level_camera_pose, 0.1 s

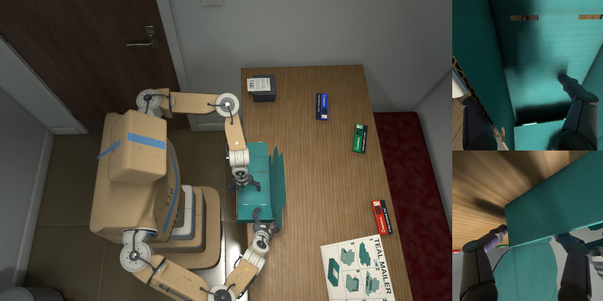R 142 1444 308, 25 68 69, -81 -25 53, 70, tips 0 -42 146, 0 44 146. L 49 1491 438, 12 98 -14, 99 -12 2, 104, tips 0 62 146, 0 -59 147. Base. Camera 1501, -2 92 39, 100 3 0
R535861327525568569419475553070t500500500i500500500 L512873359512598486599488502104t500500500i500500500 B500500500

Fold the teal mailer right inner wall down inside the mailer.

R534862326526577558425478563076t500499500i500502499 L512874360510599486600490502101t500498501i500501500
